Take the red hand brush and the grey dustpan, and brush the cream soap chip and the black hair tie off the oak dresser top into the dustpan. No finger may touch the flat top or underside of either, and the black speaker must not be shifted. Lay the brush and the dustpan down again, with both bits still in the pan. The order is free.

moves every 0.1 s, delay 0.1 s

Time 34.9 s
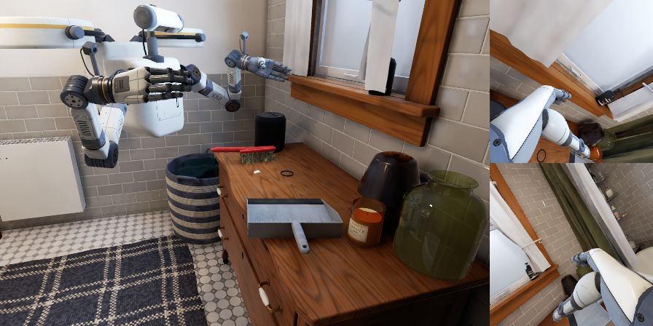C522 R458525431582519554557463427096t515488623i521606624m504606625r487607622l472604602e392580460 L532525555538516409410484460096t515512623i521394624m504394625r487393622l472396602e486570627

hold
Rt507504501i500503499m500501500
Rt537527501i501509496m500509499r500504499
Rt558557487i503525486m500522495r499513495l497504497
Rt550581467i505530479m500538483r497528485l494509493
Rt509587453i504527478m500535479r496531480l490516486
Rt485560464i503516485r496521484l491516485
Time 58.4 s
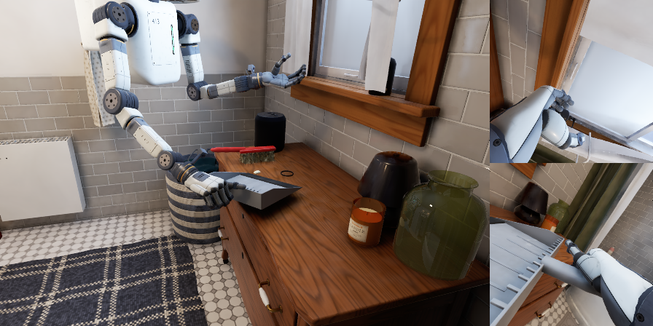C522 R488611431546587482567452442000t565596580i518538571m505537569r490537564l476538555e403546485 L548524541566436460425440473061t515491624i521416626m504415625r488415622l472413609e449551594

L492548505508489522500e506498510
L487547504508491521500e506498509
L482546504509492521500e507498509
L479543504510493521500e506499506
L476542504511493521500e500500500
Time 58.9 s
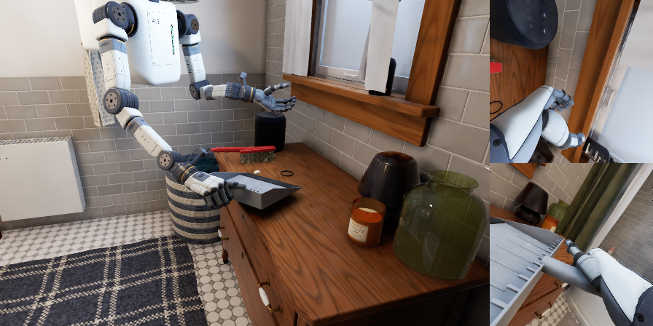C522 R488611431546587482567452442000t565596580i518538571m505537569r490537564l476538555e403546485 L542552544591475466460423450061t515491624i521416626m504415625r488415622l472413609e452551599

L473542503511494521500e499501497
L471539503511495521500e494502494
L467537504512496522500e488502491
L463533504512497522500e485502491
L461529504513499522500
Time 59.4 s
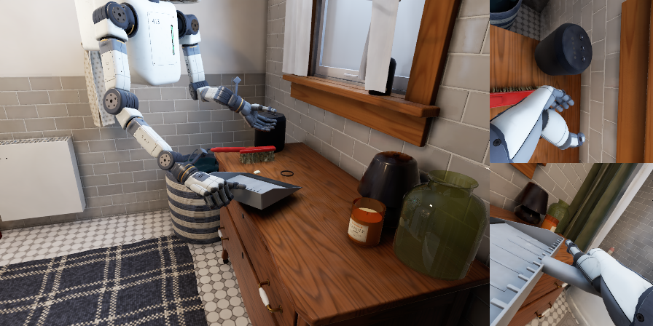C522 R488611431546587482567453442000t565596580i518538571m505537569r490537564l476538555e403546485 L525575547595520475496428431061t515491624i521416626m504415625r488415622l472413609e447551596

L458526504513500522500
L458524504512500521500
L461522504512500520500
L464521504511500518500
L472517503509500514500
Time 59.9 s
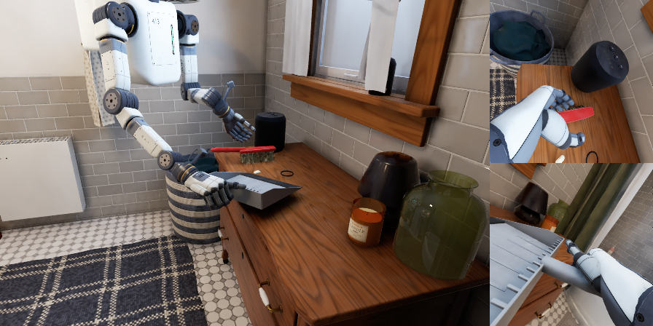C522 R488611431546587482567453442000t565596580i518538571m505537569r490537564l476538555e403546485 L502590550579560485521451416061t515491624i521416626m504415625r488415622l472413609e438552591

L480512502506500510500
L489507501503500506500
L495503500
hold
hold
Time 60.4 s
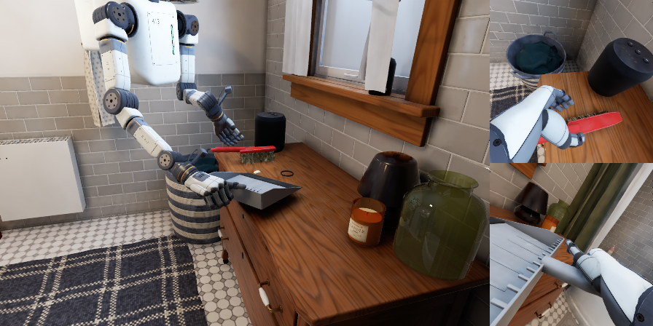C522 R488611431546587482567453442000t565596580i518538571m505537569r490537564l476538555e403546485 L494595551570571490527461412061t515491624i521416626m504415625r488415622l472413609e436552589

L497509493500501500500t500498500i500501500m500502500r500502500l500503500
L492518486500502500500t500495500i500504500m500505500r500505500l500505500e503500493
L488521484500502500500r500505500e509500495
L487521487500502500500i500504500e511500496
L489519490t500493500m500502500e506500495
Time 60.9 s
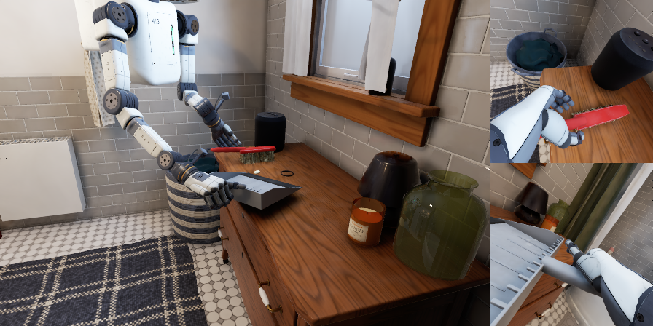C522 R488611431546587482567453442000t565596580i518538571m505537569r490537564l476538555e403546485 L490602545570570488524461411053t515487624i521419626m504420625r488420622l472418609e439552586

L491516493t499500500i500500499m500501500e504500495
L494509496t500501500i500501500e503500497
Lt500502500
hold
hold
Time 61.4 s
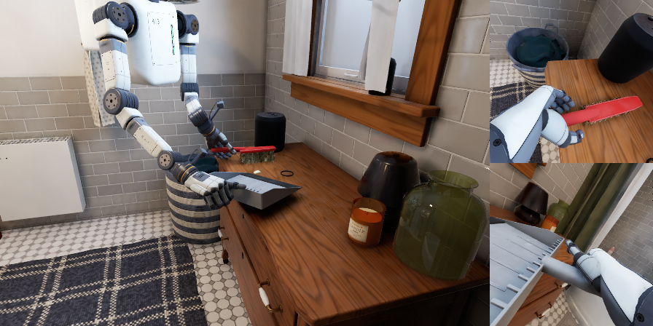C522 R488611431546587482567453442000t565596580i518538571m505537569r490537564l476538555e403546485 L487608543570570488524461411050t515486625i521421626m504421625r488420622l472419609e440552585

L499495499t500495500i500506500m500505500r500505500l500506500
L498491498500499500500
Lt500495500i500506500m500505500r500505500l500506500
Lt500496500i500507500m500505500r500505500l500506500
L500500500t500496500i500507500m500505500r500505500l500506500
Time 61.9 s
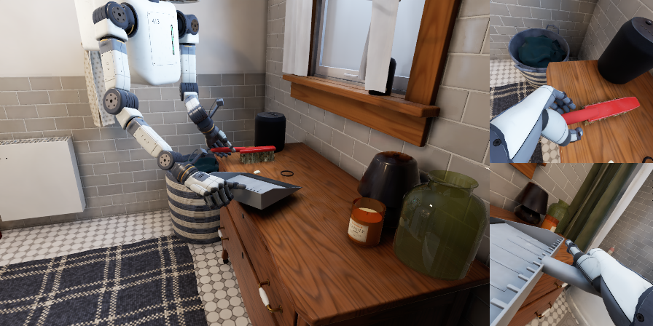C522 R488611431546587482567453442000t565596580i518538571m505537569r490537564l476538555e403546485 L486606542570571488525461411037t515480625i521429626m504427625r488426622l472426609e440552585

Lt500496500i500507500m500505500r500505500l500506500
Lt500495500i500507500m500505500r500505500l500505500
Lt500495500i500507500m500505500r500505500l500505500
Lt500495500i500507499m500505500r500505500l500505500
Lt500499500i500502499m500505500r500505500l500505500
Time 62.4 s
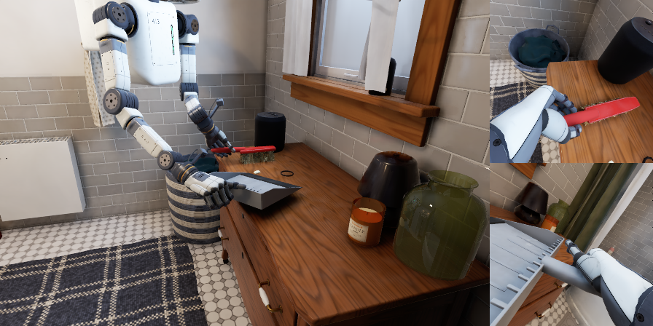C522 R488611431546587482567453442000t565596580i518538571m505537569r490537564l476538555e403546485 L486606542570570488525461411023t515475625i521438626m504435625r488434622l472435609e440552585

Lm500505500r500505500l501505500
Lm500505500r500505500l501505500
Lm500505500r500505500l500505500
Lm500505500r500505500l500505500
Li500501500m500505500r500505500l500505500
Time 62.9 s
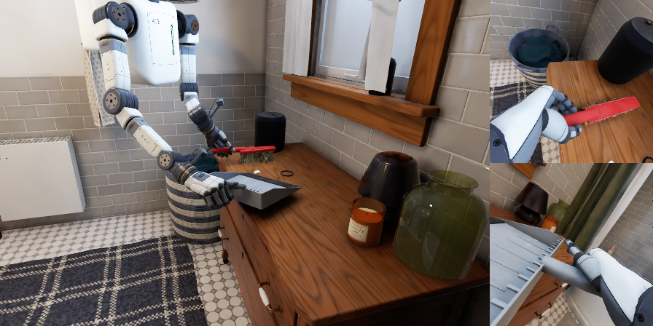C522 R488611431546587482567453442000t565596580i518538571m505537569r490537564l476538555e403546485 L486606542570570488525461411020t515475625i521438626m504443626r488442622l472443609e440552585

Lm500506500r500505500l500504500
Lt500496499m500501499l500501500
Lt501484496i500507498m500502498l500499500
Lt502473491i499513495m500505496
Lt503468488i499518493m501509495
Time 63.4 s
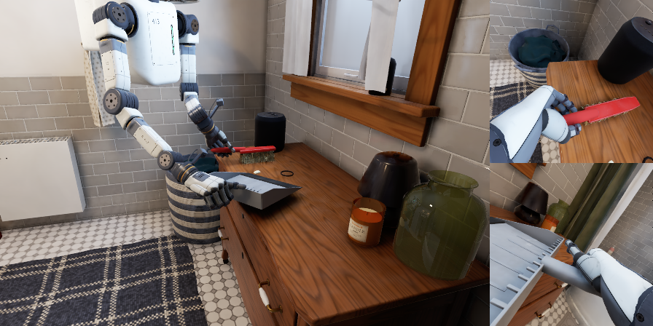C522 R488611431546587482567453442000t565596580i518538571m505537569r490537564l476538555e403546485 L486606542570570488525461411015t515471624i521437626m504445625r488447622l472445609e440552585

Lt502474491i499518493m501508496
Lt501481494i499516494m501507497l500501500
Lm500507497
Lt502481494
Li499516495
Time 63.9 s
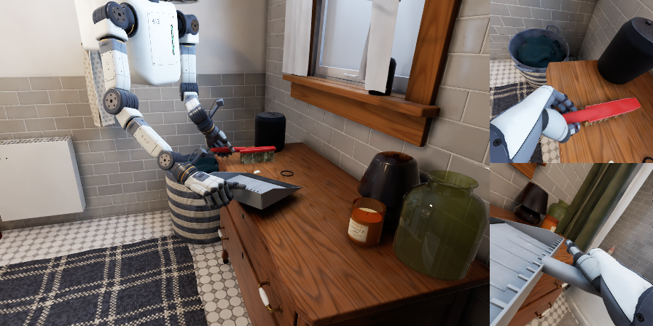C522 R488611431546587482567453442000t565596580i518538571m505537569r490537564l476538555e403546485 L486606542570570488525461411014t515470624i521437626m504445625r488447622l472446609e440552585

hold
hold
R498500503502499500500 L499489500501499497500e504500501
R496501507502498500500 L499478500502498493500
R494501508502498500500 L500474501502502492500
R494500508502498500500 L501477502502508492500t502479493i499517494e491501512
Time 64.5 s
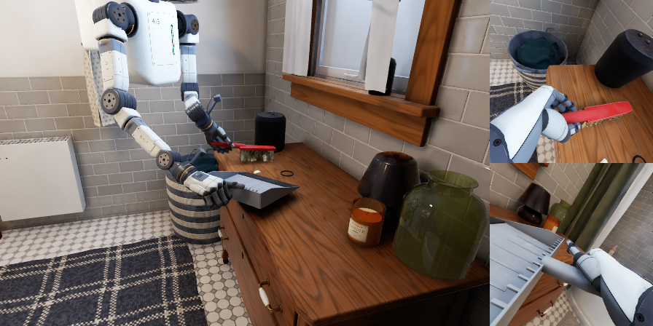C522 R487612433546587484568454443000t565596580i518538571m505537568r490537564l476538555e400546485 L486598542575565489521461410013t516470624i521437626m504446625r488447622l472446609e440552586

R493501511502497500500 L502484504501514495500t502476492i499519493e489501519
R492501513502496501500 L503493504500517498500t502473490i499520492m501507497
R491501513502495501500 L503498504500518499500t502472489i499521491m501508496
R491502513503495501500 L503499504501518499500
R492502512503496501500 L503498504501518499500
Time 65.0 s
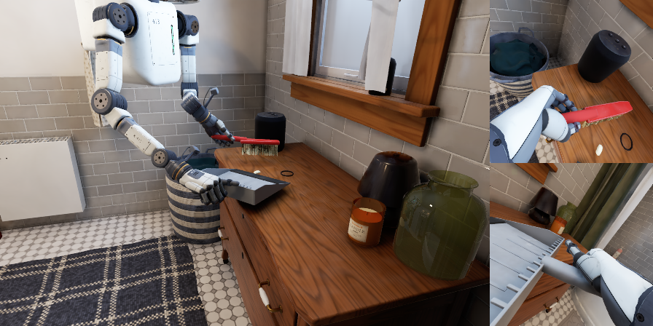C522 R482613440545589489573456448000t565596580i518538571m505537568r490537564l476538555e392546484 L488594544571563467492461408012t516469624i522437626m505446625r488447622l472446609e439552599

R492501512503496501500 L503498504500518500500e505495527
R492501512502496500500 L503499504500518500500e501494527
R492501511502497500500 L504499503500518499500e504493526
R494501509502497501500 L504498503500517499500
R496501507 L503498503500515499500
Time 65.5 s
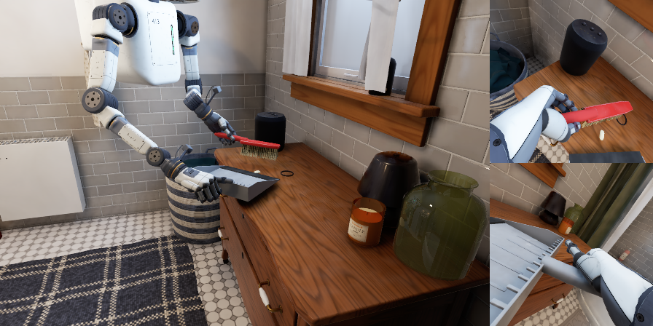C522 R479614446544590494577459452000t565596580i518538571m505537568r490537564l476538555e387545483 L489593544555563446462461416012t516469624i522437626m505446625r488447622l472446609e443548613

R496501505502498500500 L502498502500512499500
R497500505 L501499501500508500500
R498499503502499500500 L501499501
L501499501499501499500
hold
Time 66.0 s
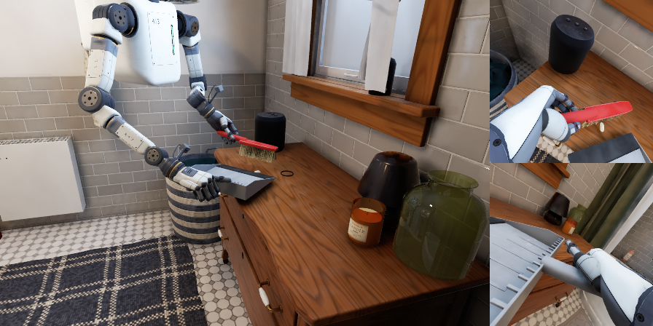C522 R477614449543590496579460453000t565596580i518538571m505537568r490537564l476538555e385545482 L490593545547564439452461422012t516469624i522437626m505446625r488447622l472446609e446546619

hold
R500502501500500500500 L500508501502500499500
R500504501499500501500 L499517501504501499500
R500505502499500501500 L499520501504502499500
R500505502500500501500 L500519501503501499500
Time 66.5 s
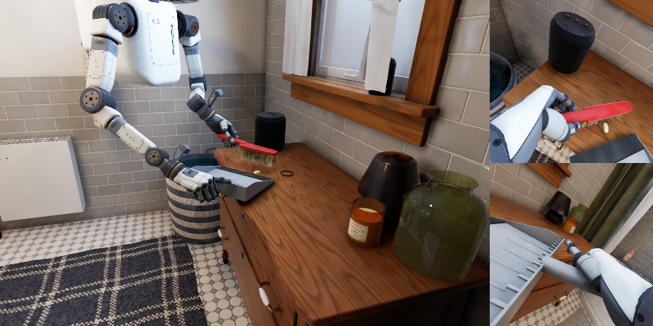C522 R477616449542591494579460454000t565596580i518538571m505537568r490537564l476538555e386546484 L489599545547566441450465421012t516469624i522437626m505446625r488447622l472446609e446547617

R500505501 L500516501502501499500
R501505501500500500500 L499512500
R502503503 L496507495t503473489i498522491m500507497
R502501504 L492503488
R503500505m500502496l500499500 L488500482501500500500
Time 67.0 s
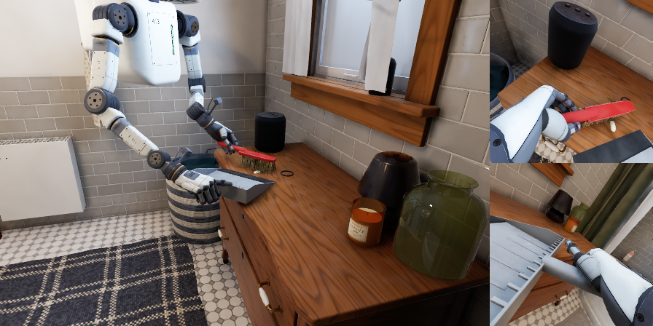C522 R478618450542591493579460454000t565596579i518539571m505537568r490537564l476538555e388546485 L488605543547566442449467421012t516469624i523438626m504447625r488447622l472446609e444548613

R504500508m500501495 L486499478e495506479
R505500509m500501494 L485499476500500500500e496506478
R505500508m500500493 L485498476
R505500508 L485496477
R505500508 L485495477
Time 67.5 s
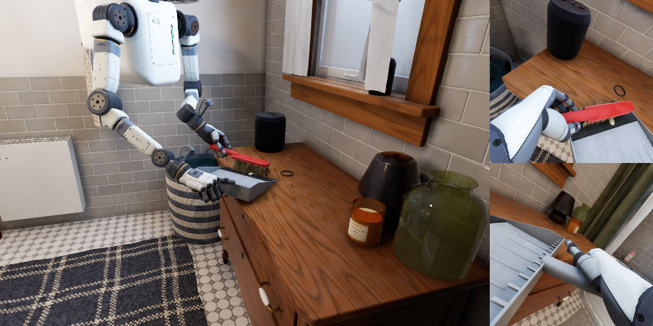C522 R481618454542591494579460454000t564596579i518539571m505537568r490537564l476537555e389548488 L480604531547567443449468420012t516469624i523437626m504447625r488447622l472446609e440551602

R504499507 L485496476
R503499505 L485497477
R502500503 L488499481
L491498486
L496489495498500499500
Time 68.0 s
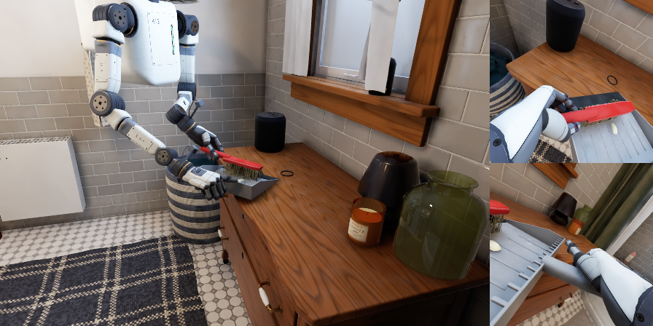C522 R482618456542591494579460454000t564596579i518539571m505537568r490537564l476537555e390549490 L473603520547567443449467420012t516469624i523438626m504447625r488447622l472446609e436552591

L502479502497500498500e504500509
L514474509496501498500
L527476515496501498500
R501497499502501499500 L537487520
R502494497504503498500 L543498521
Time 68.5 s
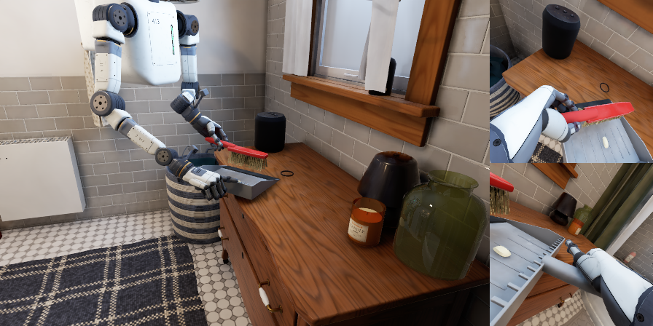C522 R482618456542590494579460453000t564596579i518538571m505537568r490537564l476537555e390548490 L483592525548563439448464422012t516469624i523438626m504447625r488447622l472446609e441551600

R506493496503505498500 L546503522499499499500t504473489i497523490m500505497
R509494495502508499500 L546504523e526494519
R511495494501509500500 L545503522
R512496494501510500500 L546503523
R511496494500510500500 L542503521
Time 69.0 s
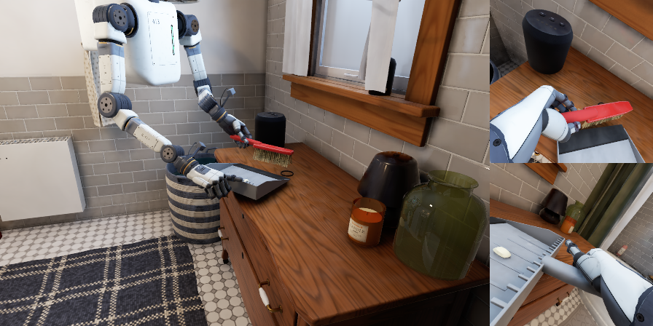C522 R487615453542590490571461442000t565596579i518538571m505537568r490537564l476537555e395551497 L508595537548563439448464422012t516469624i521437626m504447625r488447622l472446609e454548609

R510496495500509500500 L538503519
R507498497501507500500 L529502514
R505499498501505499500 L520501510
R503499499 L509500505
R501499500
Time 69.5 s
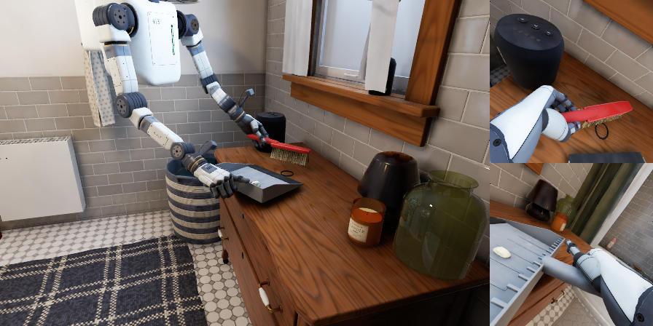C522 R490614451540590485564460434000t565596579i518538571m505537568r490537564l476537555e404551505 L522596543548563439448464422012t516468624i521437626m504447625r488447622l472446609e461545613

L500499501
hold
Lt503474490m501506497
hold
hold
Re498499495
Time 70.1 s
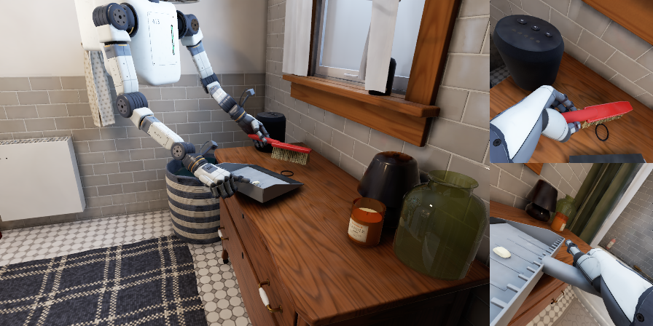C522 R490614451540590485564460434000t565596579i518538571m505537568r490537564l476537555e404551505 L522596544548563439448464422012t516469624i521437626m504447625r488447622l472446609e461545613

Re497499493
Re496500492
Re496500492
Re496500492
Re495500491 Lt502474490
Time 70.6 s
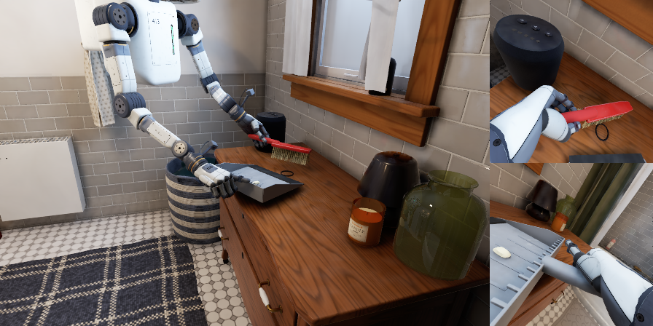C522 R490614451540590484564460434000t565596579i518538571m505537568r490537564l476537555e402551502 L522596544548563439448464422012t516469624i521437626m504447625r488447622l472446609e461545613

Re495499489
Re495499488
Re495498487
Re495498485
Re495497483
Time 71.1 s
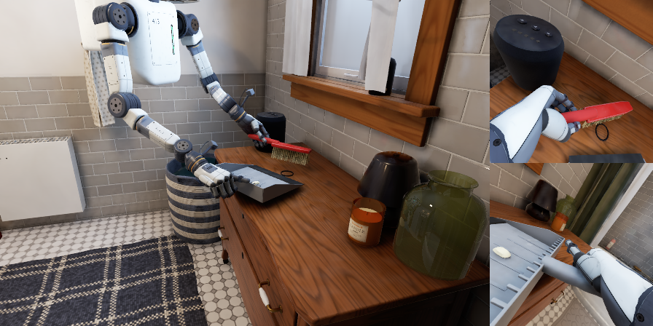C522 R490614451540590484564460435000t565596579i518538571m505537568r490537564l476537555e399550496 L522596544548563439448464422012t516469624i521437626m504447625r488447622l472446609e461545613

Re496496482
R500499499e497495481
Re498494480
Re499493480
Re500492480
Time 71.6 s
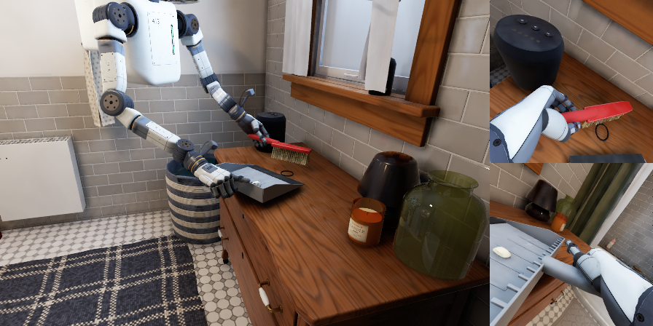C522 R490614451541590484564460435000t565596579i518538571m505537568r490537564l476537555e398547486 L522596544548563439448464422012t516469624i521437626m504447625r488447622l472446609e461545613

Re502492480
Re503492482
Re504491482
Re505491483 Lt501475490i499524490m500505497
Re506490484
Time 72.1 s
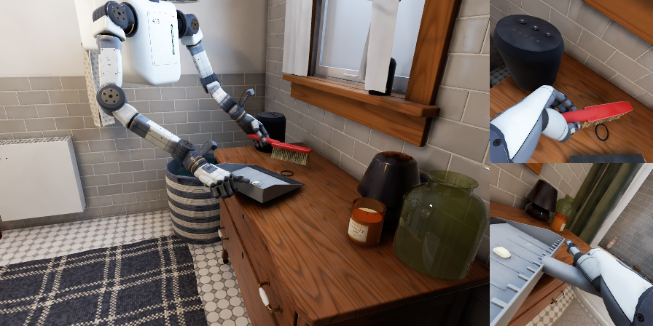C522 R490614451541590484564460434000t565596579i518538571m505537568r490537564l476537555e399542477 L522596544548563439448464422012t516469624i521437626m504447625r488447622l472446609e461545613

Re508490484
Re508490485
R500499500e509490487
R500499500501500500500e510490489 L500500500
R501501501501500501500e509495494 L501505500502500499500
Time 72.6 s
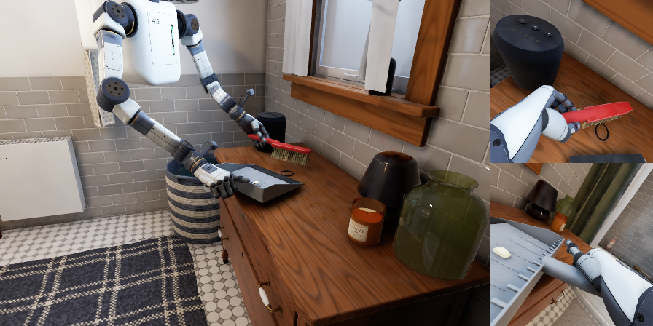C522 R490614451541590485564460434000t565596579i518538571m505537568r490537564l476537555e404537470 L522596544548563439448464422012t515469624i520437626m503447625r488447622l472446609e461545613

R502503502500500501500 L501510500505501499500
R502505503500500501500 L501513501505501499500
R502505503500500501500 L501515501505500499500
R501505502500500501500 L500514501
R500505501 L500511499501500499500
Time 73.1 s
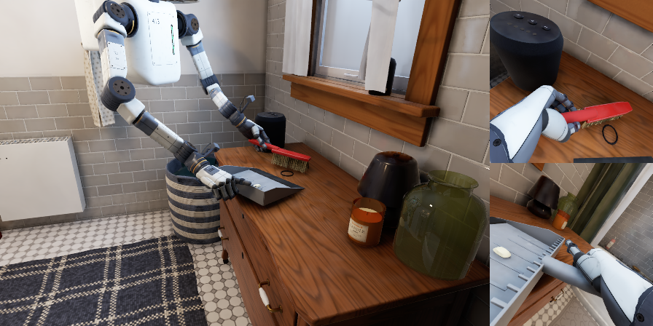C522 R491617452538591483565461435000t565596579i518538571m505537568r490537564l476537555e407537471 L523604544549567444448471420012t515469624i520437626m503447625r488447622l472446609e461546609

L497506495500501499500
L493502490500503500500
L489501484500504500500
R500500500 L487500481500504500500e500502491
L485500480501505500500
